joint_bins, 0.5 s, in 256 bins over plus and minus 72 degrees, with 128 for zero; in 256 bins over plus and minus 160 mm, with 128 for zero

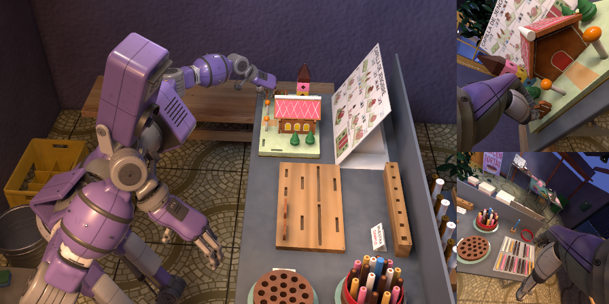R joints 148 62 -64 108 -86 110 -134, 417 -269 1285, 0 0 -100, 100 0 0, 96, tips 15 -12 123, 21 106 124, 4 106 125, -13 107 122. L joints -29 60 62 60 89 -41 -50, 196 812 866, -7 34 -94, -95 -32 -4, 0, tips 15 -36 124, 16 -54 126, 6 -44 64, -10 -43 55. Torso joints 413. Base. Camera 786 -884 2171, -31 68 -66, 92 39 -3

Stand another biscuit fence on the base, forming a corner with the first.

128 128 128 128 128 128 128 255 128 128 128 128 128 128 128 128 128 128 128 128 137 133 123 112 140 120 116 0 128 128 128 128 128 128 128 128 128 128 128 128 128 128 128 128
